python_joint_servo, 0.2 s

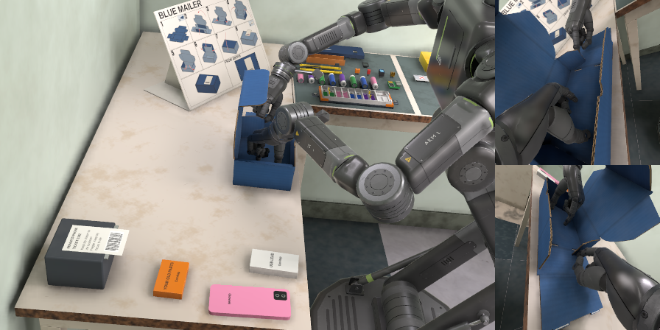R joints 48 56 -72 92 98 -32 -44, 466 -207 828, 10 16 -98, 52 83 19, 0, tips 33 78 94, 28 110 122, 5 40 64, -10 37 59, -22 38 54. L joints 45 28 -63 96 51 -57 1, 453 23 837, 0 0 -100, -56 83 0, 43, tips 14 -8 125, 15 -89 126, 6 -44 73, -10 -40 65, -21 -40 58. Torso joints 344. Base. Camera 496 1343 1694, 0 -84 -55, -99 -6 9
right.servo_j([0.839, 0.978, -1.255, 1.604, 1.718, -0.556, -0.764])
right.gripper.move(0.000)
right.move_thumb(0.033, 0.078, 0.094)
right.move_index(0.028, 0.110, 0.122)
right.move_middle(0.005, 0.040, 0.064)
right.move_ring(-0.010, 0.037, 0.059)
right.move_little(-0.022, 0.038, 0.054)
left.servo_j([0.788, 0.495, -1.105, 1.676, 0.887, -1.000, 0.019])
left.gripper.move(0.043)
left.move_thumb(0.014, -0.008, 0.125)
left.move_index(0.015, -0.089, 0.126)
left.move_middle(0.006, -0.044, 0.073)
left.move_ring(-0.010, -0.040, 0.065)
left.move_little(-0.021, -0.040, 0.058)
torso.move(0.344)
base.move(0.000, 0.000, 0.000)

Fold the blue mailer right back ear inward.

right.servo_j([0.852, 0.999, -1.335, 1.748, 1.314, -0.443, -0.249])
right.move_thumb(0.033, 0.078, 0.095)
right.move_index(0.030, 0.110, 0.122)
right.move_little(-0.022, 0.038, 0.055)
left.servo_j([0.767, 0.495, -1.119, 1.653, 0.875, -0.985, 0.008])
left.gripper.move(0.055)
left.move_thumb(0.015, 0.000, 0.125)
left.move_index(0.015, -0.095, 0.126)
left.move_middle(0.006, -0.044, 0.072)
left.move_ring(-0.010, -0.040, 0.064)
